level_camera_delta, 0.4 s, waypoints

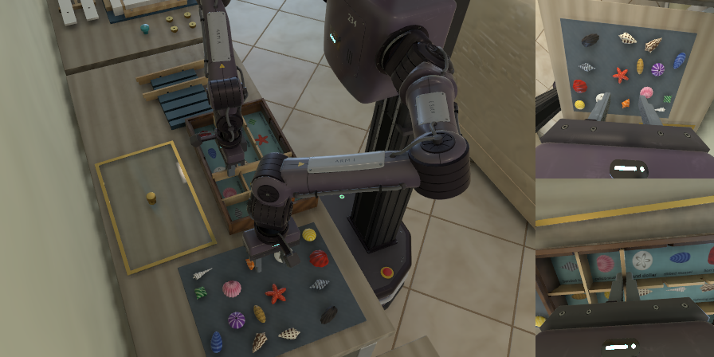R -100 1143 930, -3 100 -1, -37 0 93, 5. L 11 1035 582, 0 100 0, -93 0 -37, 50. Base. Camera 1198, 0 79 62, 100 0 0

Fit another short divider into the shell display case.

R500511500501500498495 L500500500 B500500500
